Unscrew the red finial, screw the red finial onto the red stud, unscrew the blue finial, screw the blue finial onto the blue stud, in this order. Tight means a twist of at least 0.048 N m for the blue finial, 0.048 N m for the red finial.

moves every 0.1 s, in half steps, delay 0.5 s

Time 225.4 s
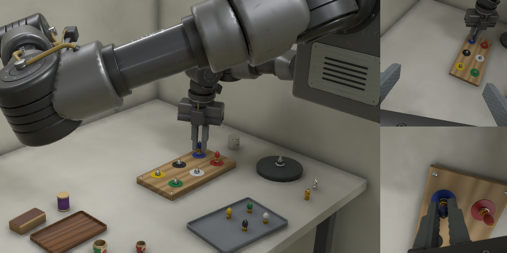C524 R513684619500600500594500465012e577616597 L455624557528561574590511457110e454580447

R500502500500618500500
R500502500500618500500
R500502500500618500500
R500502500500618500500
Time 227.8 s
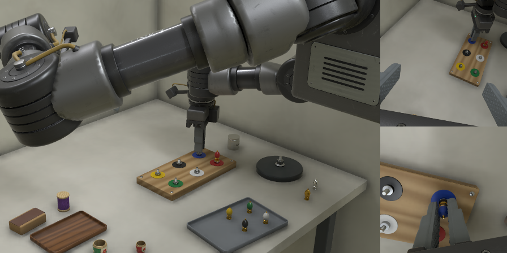C524 R513684619500600500526500597012e567616577 L455625557528561574590511457110e454580447

hold
R500498500500474500500
R500498500500430500500
R501500501500396500500
R501500501500382500500
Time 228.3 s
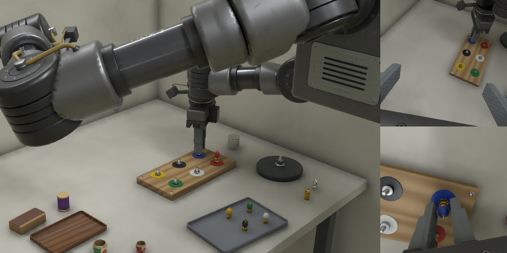C524 R513684619500600500526500597022e567616577 L455625557528561574590511457110e454580447

R500500500499380501500
R500500500499380501500
R500500500500382500500
R500500500500382500500
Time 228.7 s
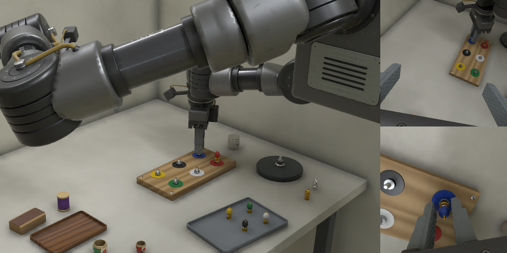C524 R513684619501600500495500600021e570619578 L455625557528561574590511457110e454580447

R500500500499382501500
R501498501499382501500
R500498500500382500500
R500500500500380500500
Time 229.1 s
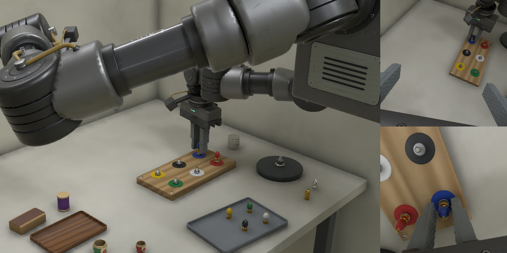C524 R513684619501600500422500563021e577623580 L455624557528561574590511457110e454580447

R500500500500380500500
R500500500499382501500
R500500500500382500500
R500500500500382500500
